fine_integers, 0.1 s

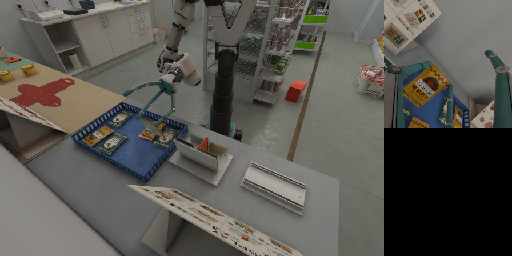R 626 -229 215, 91 -28 -30, -17 -93 33, 123, tips 0 -55 199, 95 55 195, -31 25 200. Base. Camera 1068 83 617, -71 -21 -68, -26 97 -3
62633,-22930,21466,22710,681,15720,12342,0,-5518,19921,9509,5467,19460,-3051,2502,20016,0,0,0

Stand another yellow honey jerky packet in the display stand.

58757,-18293,25322,22015,589,16273,10868,0,-4534,19878,9512,5464,19462,-2373,1354,19878,1,-19,-1
